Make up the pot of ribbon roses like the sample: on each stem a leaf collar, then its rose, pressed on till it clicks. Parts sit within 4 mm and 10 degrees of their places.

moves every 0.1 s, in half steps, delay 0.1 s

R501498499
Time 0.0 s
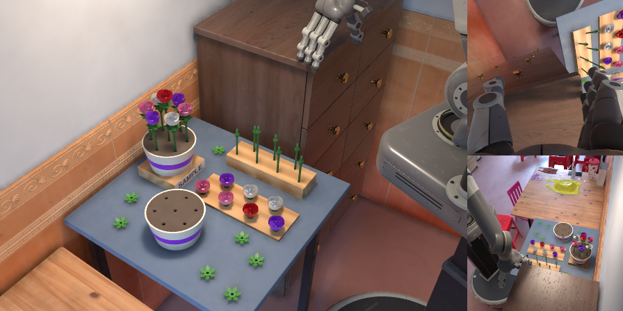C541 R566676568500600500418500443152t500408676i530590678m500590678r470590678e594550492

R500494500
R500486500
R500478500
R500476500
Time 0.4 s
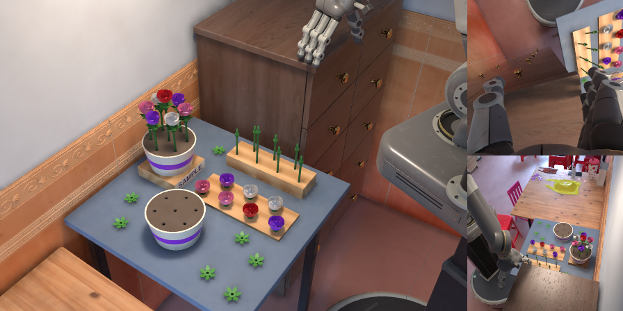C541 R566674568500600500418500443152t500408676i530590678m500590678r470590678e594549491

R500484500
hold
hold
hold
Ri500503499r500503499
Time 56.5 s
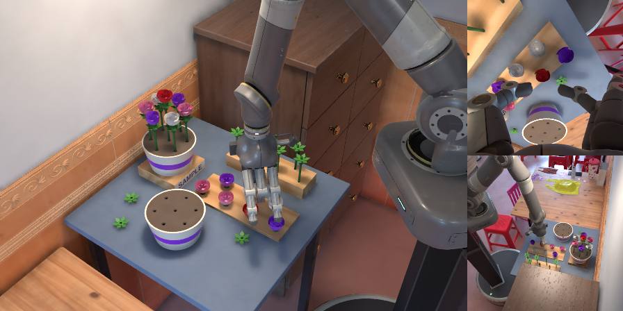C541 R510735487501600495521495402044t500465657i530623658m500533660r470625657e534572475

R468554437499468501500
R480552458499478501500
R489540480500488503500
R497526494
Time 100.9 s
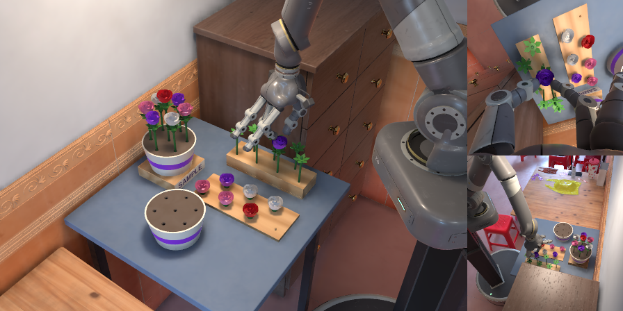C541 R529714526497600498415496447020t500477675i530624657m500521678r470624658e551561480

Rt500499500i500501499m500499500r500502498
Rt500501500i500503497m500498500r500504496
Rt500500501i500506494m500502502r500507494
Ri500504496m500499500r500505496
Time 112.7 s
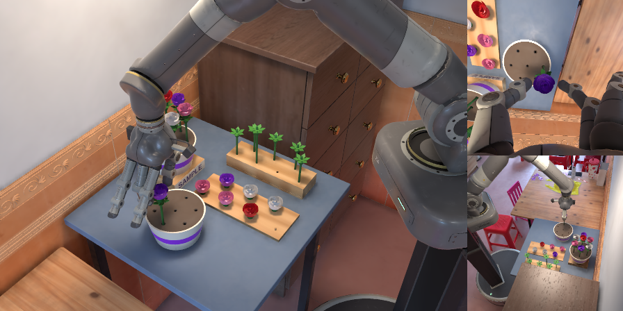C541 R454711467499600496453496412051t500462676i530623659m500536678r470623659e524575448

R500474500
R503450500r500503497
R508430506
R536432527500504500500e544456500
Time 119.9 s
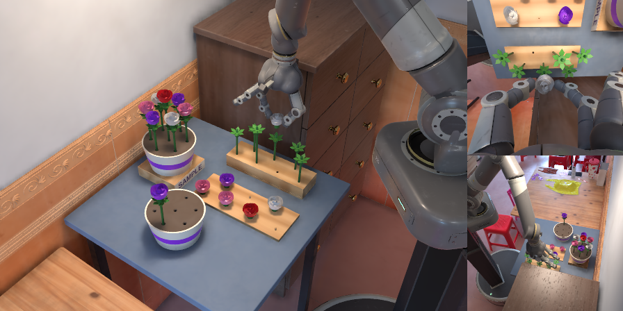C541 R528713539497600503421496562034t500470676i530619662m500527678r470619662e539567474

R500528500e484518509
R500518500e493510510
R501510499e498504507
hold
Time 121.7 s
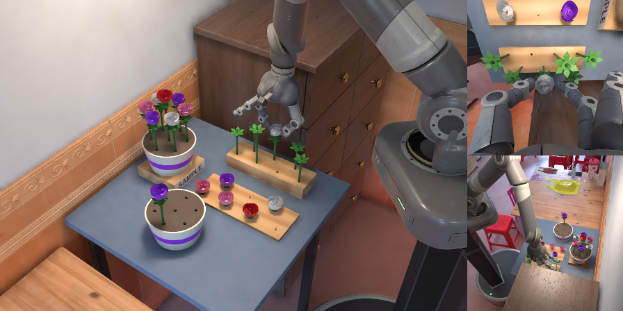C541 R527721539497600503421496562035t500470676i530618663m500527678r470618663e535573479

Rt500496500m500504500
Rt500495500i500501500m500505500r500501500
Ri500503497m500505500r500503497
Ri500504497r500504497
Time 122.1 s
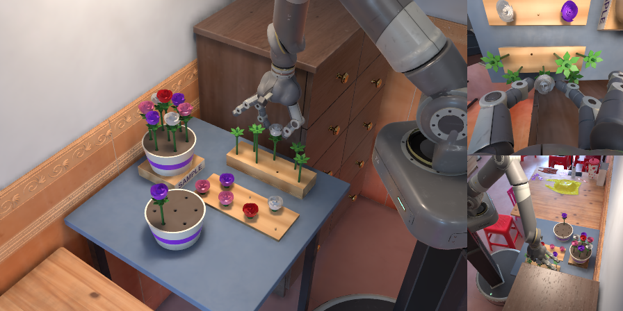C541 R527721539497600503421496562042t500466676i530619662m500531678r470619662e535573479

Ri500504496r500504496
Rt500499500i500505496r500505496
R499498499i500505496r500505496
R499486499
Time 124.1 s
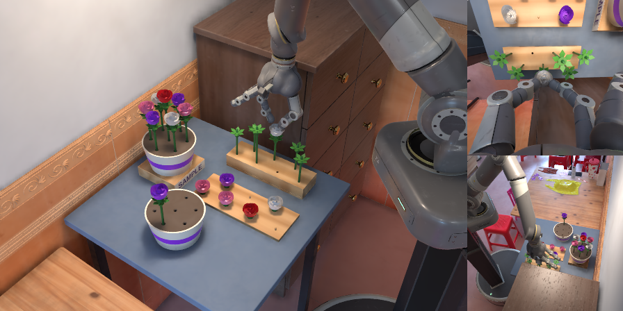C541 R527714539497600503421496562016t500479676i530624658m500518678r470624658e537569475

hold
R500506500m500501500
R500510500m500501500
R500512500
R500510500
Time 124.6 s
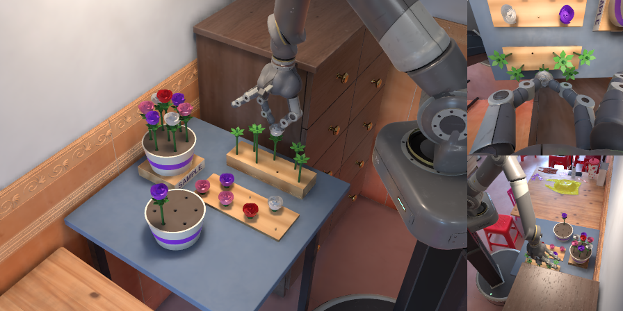C541 R527716539497600503421496562014t500480676i530623658m500517678r470623658e537569476

R500510500
R501512499
R501514499t500499501
R501516499m500498500
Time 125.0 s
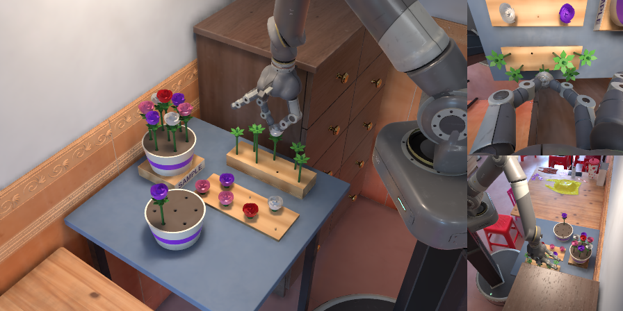C541 R527717539496600503421496562015t500481675i530623658m500519678r470623658e536570477

Rt500501500m500494498
R500514497t500504499i500498501m500489497r500498501
Ri500496504r500496504
Ri500495504r500495504
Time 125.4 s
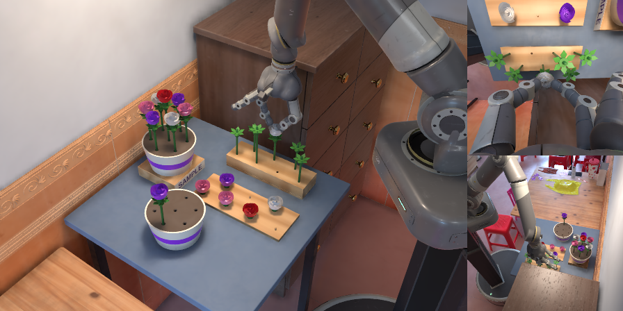C541 R527717539496600503421495562018t500481675i530621661m500522679r470621661e536570477

Ri500497502r500497502
hold
Ri500495503r500495503
Ri500494504r500494504
R501510499m500490497
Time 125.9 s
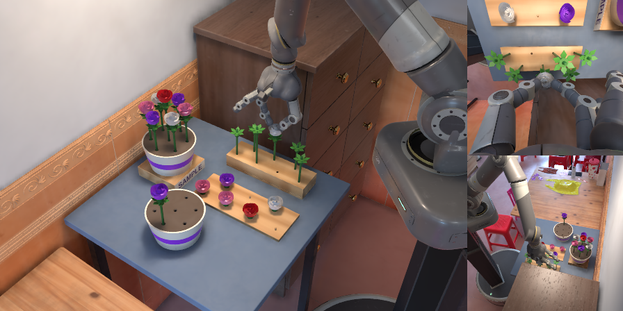C541 R527717539496600503421495562017t500481675i530615665m500522679r470615665e536570477

R501494499t500497500i500501499m500496498r500501499
R500482497t500487501i500509493m500507499r500509493
R501486499t500482501i500512491m500516500r500512491
R500494500t500484501
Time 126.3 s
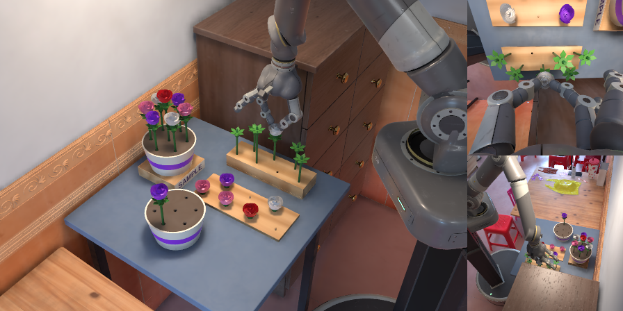C541 R527716539497600503421496562019t500478675i530614665m500520677r470614665e537569476

Ri500506495r500506495
R499502501
R500504500
R500506500
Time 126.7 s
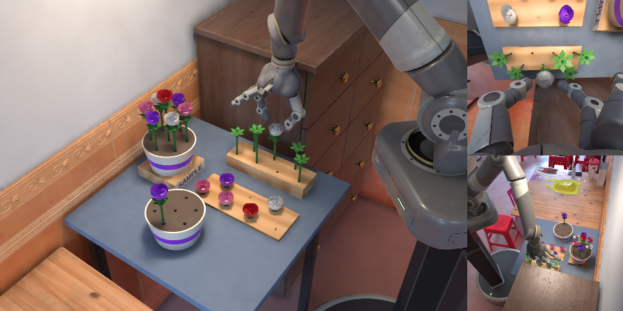C541 R527715539497600503421496562049t500463676i530624657m500535678r470624657e537569476

R500510500
R500514500
R501516499
R501518499
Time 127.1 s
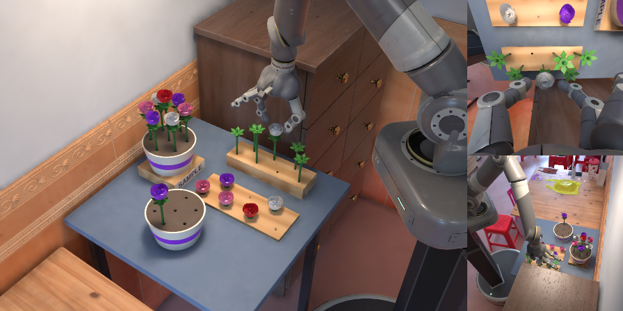C541 R527717539497600503421496562050t500462676i530625657m500535678r470625657e536570477

R500518500
R499516501
R500510500
hold
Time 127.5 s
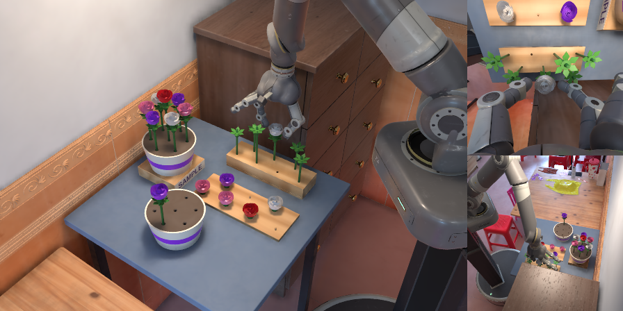C541 R527721539497600503421496562050t500462676i530625657m500535678r470625657e535572479

hold
Rt500506500m500495500
hold
Rt500506500m500495500
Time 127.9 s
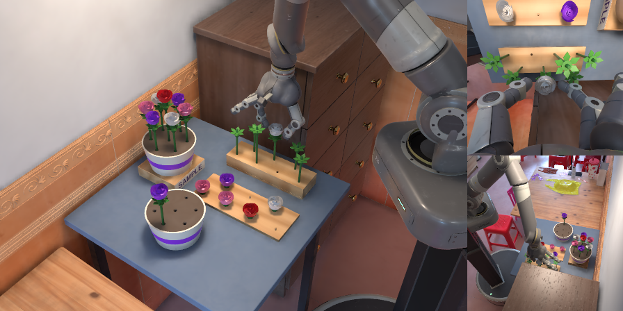C541 R527722539497600503421496562048t500463676i530625657m500534678r470625657e535572479

Rt500502500i500499501r500499501
Rt500505499i500496503m500493499r500496503
Rt500507498i500493506m500489497r500493506
Rt500508498i500492506m500489497r500492506
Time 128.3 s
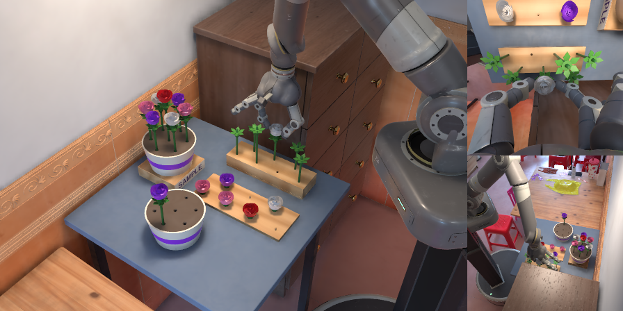C541 R527722539497600503421496562038t500468676i530622659m500529678r470622659e535572479

Rt500509498i500492506m500488497r500492506
Ri500492506m500489497r500492506
Ri500492505r500492505
Rt500505498i500492505m500493498r500492505
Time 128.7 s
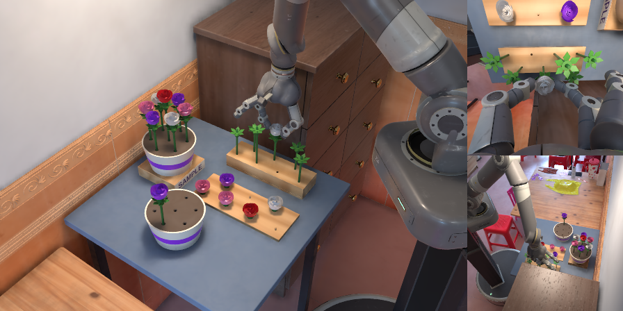C541 R527722539497600503421496562033t500471676i530613666m500527677r470613666e535572479

R500498500t500503499i500492505m500496499r500492505
R500488500t500501500m500498500
R500472500i500501500r500501500
R501448499i500506497m500499500r500506497
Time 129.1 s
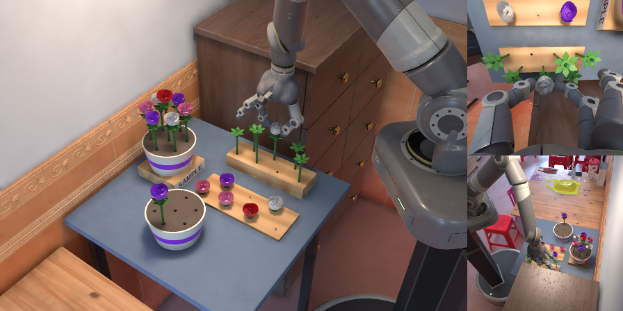C541 R527720539497600503421496562033t500471676i530604671m500527678r470604671e536572479

R499426496500502500500t500501500i500508495r500508495
R495406488500506500500t500500499i500508495m500499500r500508495e526456437
R487404471499512499500i500507495m500501500r500507495
R473436438499526499500i500505496r500506496
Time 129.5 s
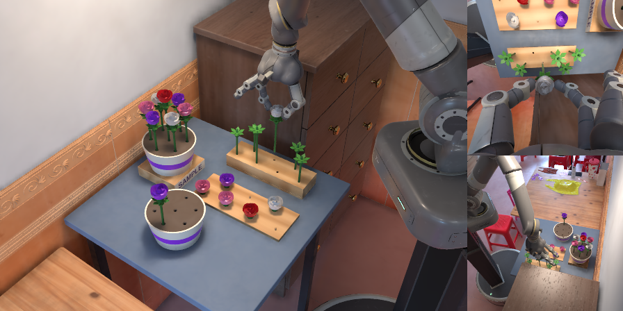C541 R527702537496600503424495564034t500470676i530614666m500528678r470614666e541563469

R461472414499540499500i500504497m500499500r500504497
R451492403500544497500t500503500i500502499m500495499r500501499
R444496402499546499500t500506499i500496503m500491497
R440498403499548499500m500490497r500495504
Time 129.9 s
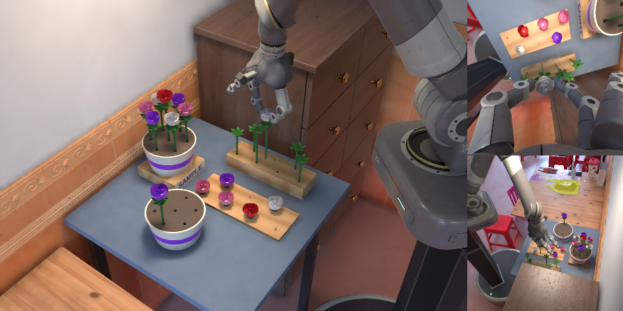C541 R518695518498600504446495584033t500471675i530619662m500527678r470618663e544558451

R434498403499550499500t500505499i500494504m500493498r500492506e481520403
R426498402500552500500t500503500m500496500e480528402
R421498407500552500500t500502500i500503498m500498500r500498502e481534406
R418496412499550501500t500501500i500508495m500499500e481542412
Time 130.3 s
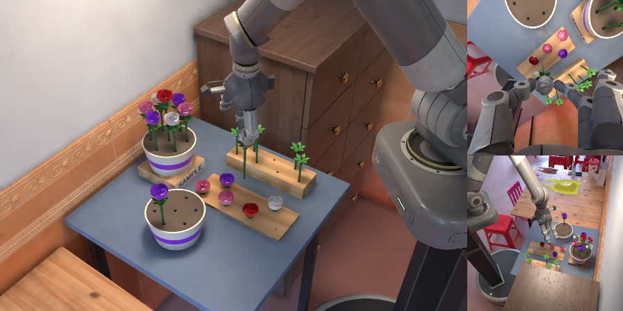C541 R502695497500600505483495598032t500472675i530606671m500526678r470611668e540562429

R414496416499550501500i500509493m500499500r500504497
R409496420499550501500i500508494r500506495
R408498424499550501500t500500499i500504497m500499500r500508494
R416498436499544501500t500499500m500499500r500508494
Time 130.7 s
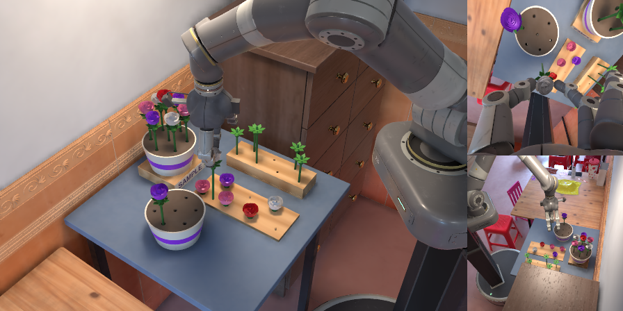C541 R483694478501600505522495597033t500471676i530617664m500527678r470613667e536573410

R430498451499536501500i500503497m500500499r500507494
R449498466499526501500t500501500r500505496
R468500480499516501500i500503498
R483500491499508501500m500499500r500504496
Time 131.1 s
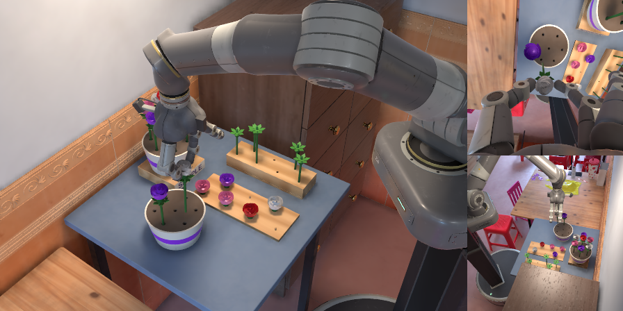C541 R469693468502600504545495589034t500471675i530619662m500528677r470619662e532583402

Rt500503500i500498501m500496500r500501499
Rt500504499i500497502m500495499r500498501
Rt500503499i500495503m500496499r500499501
Rt500502500i500494504m500498500
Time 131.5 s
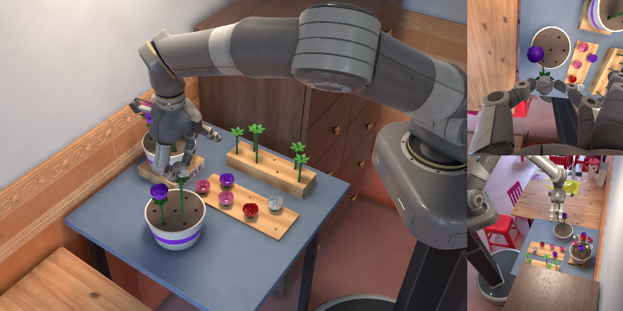C541 R468693467502600504548496588032t500472675i530617663m500527678r470616665e531584401

R500504500t500501500i500496503r500503498
R499512501501500499500i500501500m500499500r500503497
R499524501503500497500i500503498r500503497
R499534501503500494500i500504497r500504497
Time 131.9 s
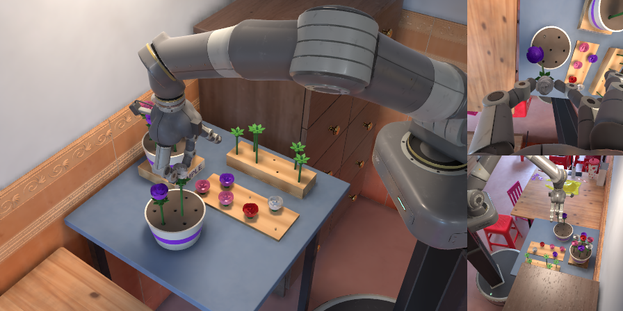C541 R467695467503600504547495588033t500472676i530615665m500528678r470616665e530585401

R499534501503500494500t500501500i500503497r500506495
R499528501t500501500i500503497
R500520500t500500499i500503498m500499500r500505496
R500516500t500501500i500503498
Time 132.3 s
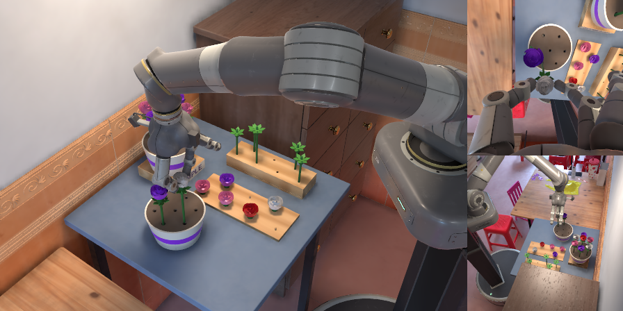C541 R467702467506600506547492588033t500471676i530618662m500528678r470618663e527590401

R500510500e497512494
hold
Rr500502498
Rt500501500i500501499
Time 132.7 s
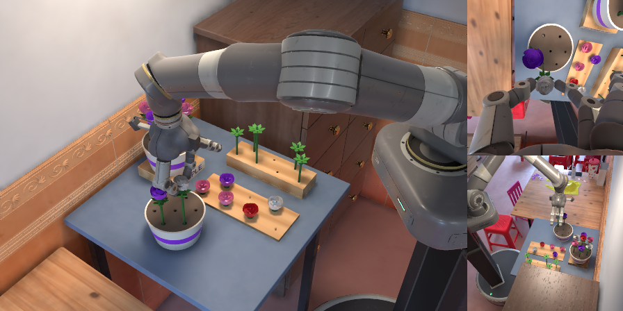C541 R467704467505600506547492588033t500471676i530620660m500528678r470621660e526593400

hold
R500500500
hold
R500506500
R500512500501500499500
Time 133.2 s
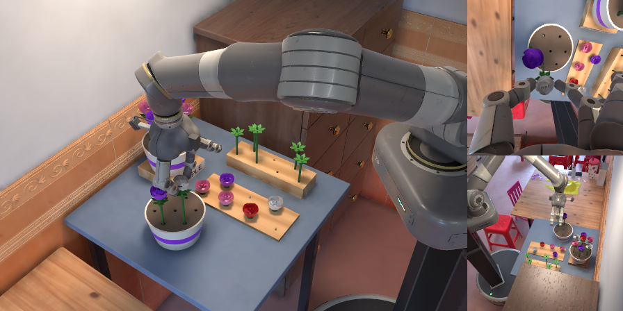C541 R467704467505600506547492588034t500471676i530621660m500528678r470620661e526592400

R499520499504500499500
R499526499
R501526499
R500520500
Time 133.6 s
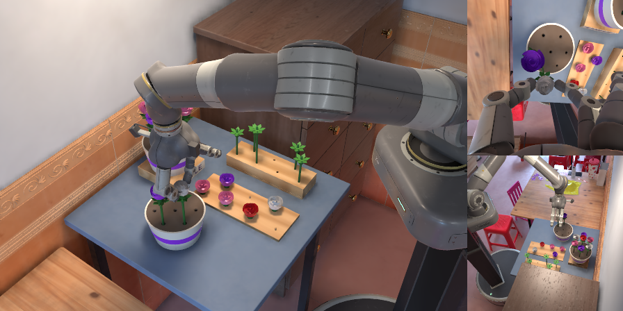C541 R467709467506600508547490588034t500471676i530621660m500528678r470620661e525596399

R500510500
Rt500500499
Rt500500499m500499500r500501499
Rt500499500m500501500r500501500
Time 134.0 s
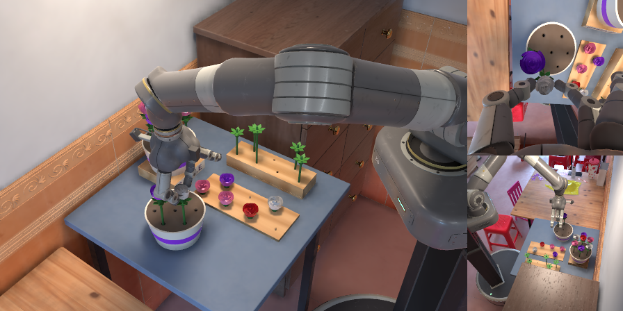C541 R467711467506600508547491588034t500471676i530621660m500528678r470620661e524597399

Rt500498500m500502500
Rt500497501m500503500r500501499
Rt500496500m500504500r500500501
Rt500492500i500501499m500507500r500502499
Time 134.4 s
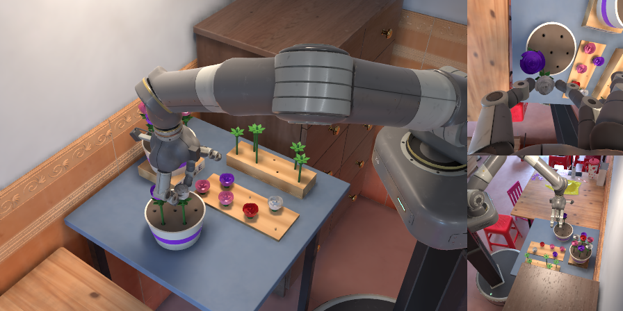C541 R467711467506600508547491588039t500469676i530621660m500531679r470620661e524597399

Ri500502498m500505500r500503497
Ri500503498r500504497
Rt500498500
Rr500502498
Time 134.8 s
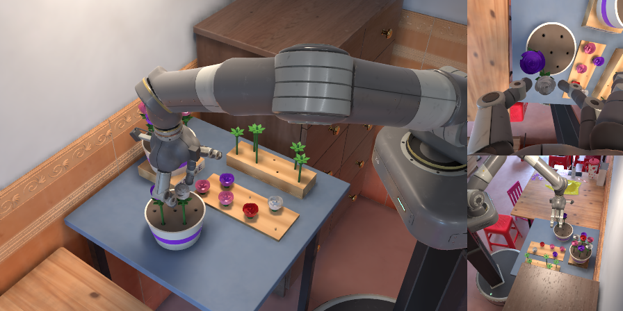C541 R467711467506600508547491588051t500462676i530624657m500536679r470624658e524597399

hold
Rr500502498
Rr500504496
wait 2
R504500502
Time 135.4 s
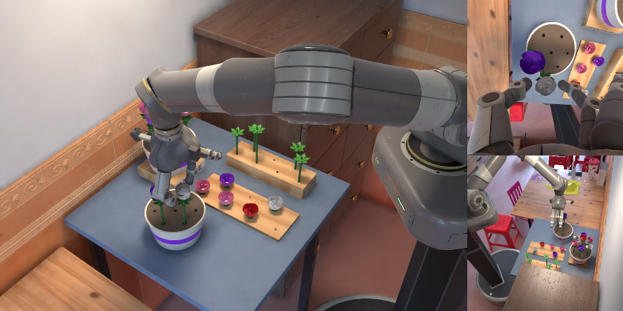C541 R467711467506600508547491588051t500462676i530624657m500536679r470622660e524597399

R508500503
R507500502
hold
hold
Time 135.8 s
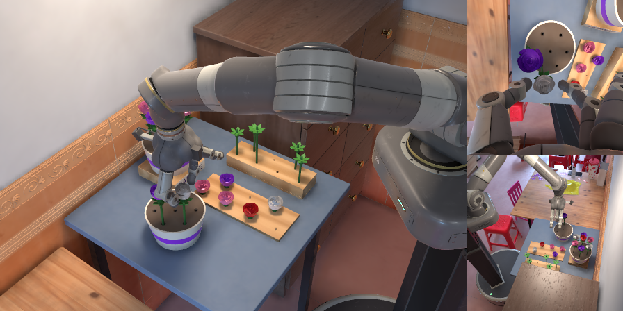C541 R468711467506600508547491588051t500462676i530624657m500536679r470622660e525596399

Rt500505500m500494499r500503497
hold
Rt500505500m500494500
Rt500501500m500499500
Rt500503499m500495499r500503498
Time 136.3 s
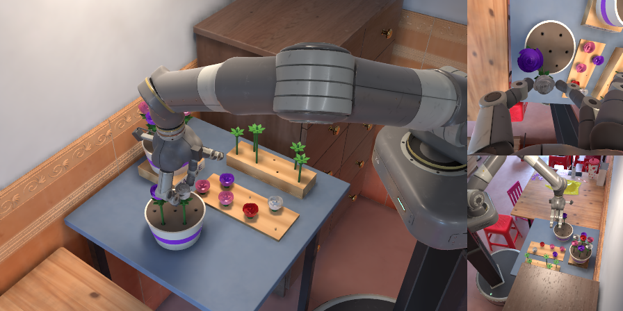C541 R468711467506600508547491588041t500466676i530624657m500530678r470621660e525596399

Rt500507499i500496503m500490498r500499500
Rt500508498i500491507m500488497r500494505
R499500501t500508498r500492506
R496500501t500508498i500492506m500489497r500492506
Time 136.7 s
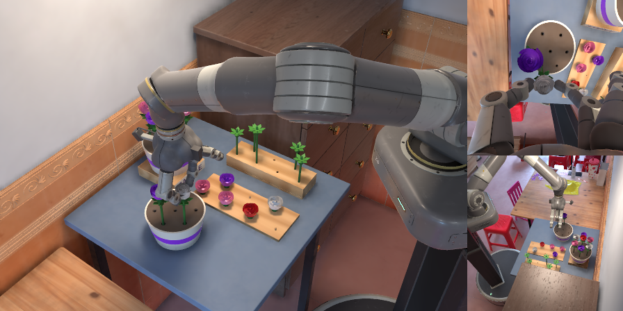C541 R468711467506600508547491588036t500468675i530618662m500527678r470619662e525596399

R494500500i500492506r500492506
R496500501i500492505r500492505
Ri500492505r500492505
Rt500504499i500496502m500494499r500497502
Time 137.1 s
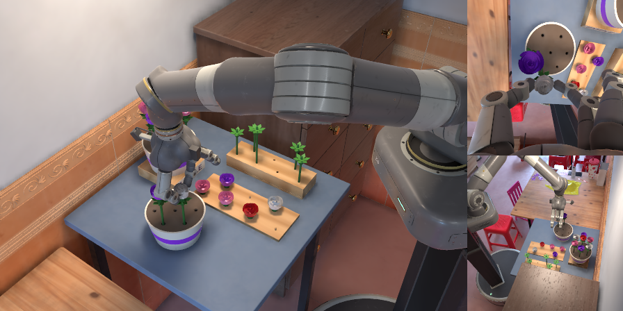C541 R467711468506600508547490588033t500470675i530609669m500526677r470608670e524597399

Rt500501500i500503498m500499500r500504498
Rt500498500i500505497m500502500r500506497
Rt500497500m500503500
Rt500496500m500504500
